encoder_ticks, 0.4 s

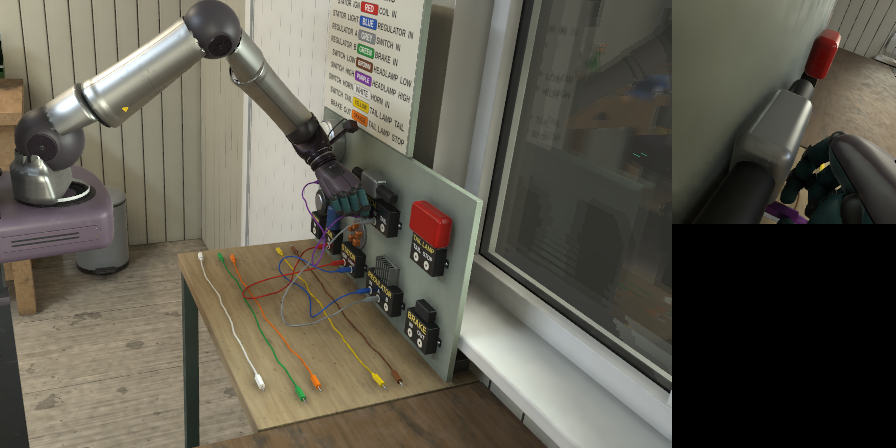R joints 22 54 35 86 90 -71 -26, 649 -140 208, 35 -18 -92, -9 -98 15, 4, tips 14 33 106, 19 59 108, 7 45 62, -10 43 56, -22 42 51. Torso joints 755. Base. Camera -87 -1220 742, 49 78 -39, 86 -50 7
2299,2662,2442,3031,3073,1242,1747,4,14,33,106,19,59,108,7,45,62,-10,43,56,-22,42,51,755,0,0,2048

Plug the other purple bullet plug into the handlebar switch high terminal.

2299,2661,2441,3034,3073,1242,1748,8,17,31,106,18,64,108,7,44,72,-10,40,61,-22,39,57,755,0,0,2048
